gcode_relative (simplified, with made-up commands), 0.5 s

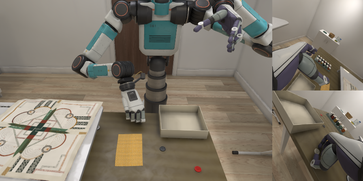R 496 -102 736, 1 0 -100, 89 45 1, 9, tips 18 27 104, 18 67 104, 6 36 87, -9 32 79, -18 33 71. L 524 130 1104, 57 -70 -42, -73 -67 13, 93, tips 15 10 122, 21 -103 119, 4 -105 123, -13 -106 119, -28 -101 98. Camera 1101 -67 1273, -84 -5 -54, -6 100 -1

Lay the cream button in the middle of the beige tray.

T1 G91 G1 X0.1 Y0.3 Z1.1 A0.0 B0.0 C0.0 S2.6
T1 M100 (thumb) -0.2 5.1 -0.2
T1 M100 (index) 0.3 -6.7 -0.7
